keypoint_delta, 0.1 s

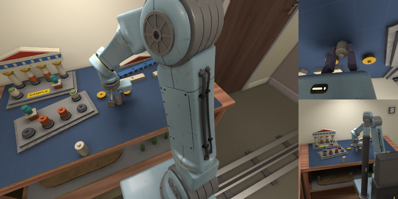R -147 474 410, 0 100 0, -92 0 -38, 27. Base. Camera 505, 0 75 66, 100 0 0

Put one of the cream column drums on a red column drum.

R489482494489500496514500506
